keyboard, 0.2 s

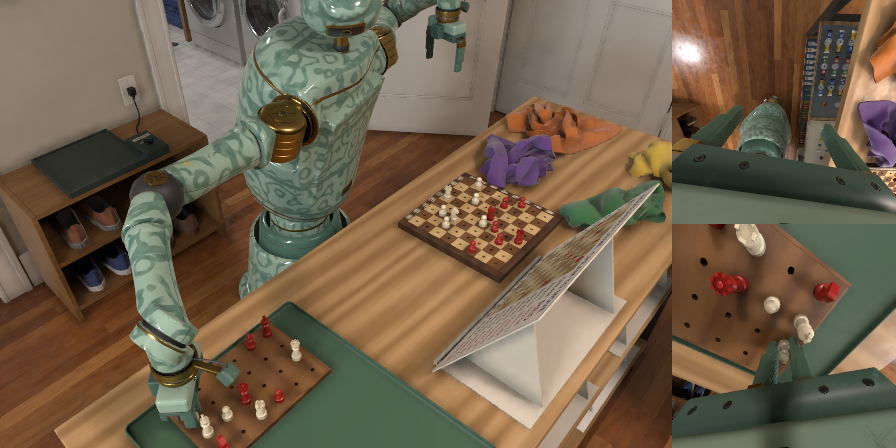R -260 821 507, -1 100 0, 3 0 -100, 16. L 294 683 1559, 0 100 0, 56 -1 -83, 110. Base. Camera 1630, -2 64 77, 100 3 0

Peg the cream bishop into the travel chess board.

R> r20 x16
